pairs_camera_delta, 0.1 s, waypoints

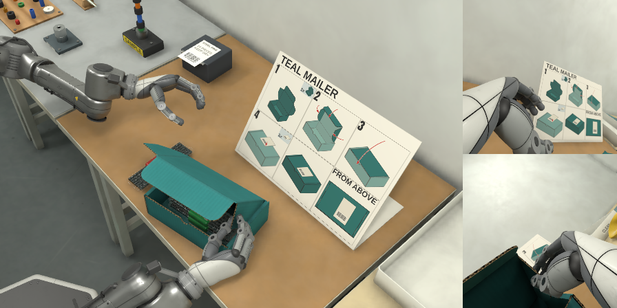R 8 148 1120, 28 -74 61, 90 -3 -44, 0, tips 18 45 134, 25 63 135, 7 59 135, -11 57 132. L -104 -108 1299, 69 73 -6, -71 64 -30, 53, tips 13 -16 134, 25 -85 136, 7 -85 136, -11 -86 131. Base. Camera 1047, 0 -67 -74

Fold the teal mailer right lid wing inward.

R: position x=+10 y=-35 z=-9 rotation rx=-14.0 ry=-7.9 rz=+6.5 thumb thumb_x=+2 thumb_y=+19 thumb_z=-8 index index_x=-2 index_y=-10 index_z=-4 middle middle_x=-1 middle_y=-9 middle_z=-4 ring ring_x=+0 ring_y=-1 ring_z=+0 | L: position x=+1 y=+0 z=+0 grip=-1 thumb thumb_x=+0 thumb_y=+1 thumb_z=+0 index index_x=-1 index_y=-1 index_z=-1 middle middle_x=+0 middle_y=+1 middle_z=+0 ring ring_x=+0 ring_y=+0 ring_z=+0
